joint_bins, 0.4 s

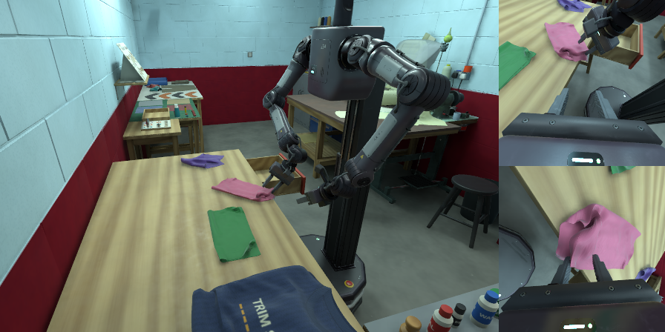R joints 36 6 -104 78 -23 -82 54, 342 34 825, 55 -21 -81, 76 -29 58, 40. L joints 26 80 -99 101 6 27 30, 263 257 888, 27 -74 -62, -94 -35 0, 50. Torso joints 910. Base. Camera 689 1115 1463, -21 -88 -42, -97 23 0

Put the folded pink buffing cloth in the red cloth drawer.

124 131 133 141 125 116 126 93 128 128 128 128 128 128 128 116 128 128 128 128
